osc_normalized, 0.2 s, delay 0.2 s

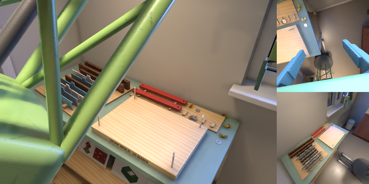R 900 -221 323, 0 0 -100, 0 -100 0, 104. Base. Camera 274 -188 632, 68 48 -55, 59 -81 3

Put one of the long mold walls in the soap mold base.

[0.000, 0.003, 0.003, 0.000, 0.000, 0.000, -1.00, 0.110, 0.001, 0.117]
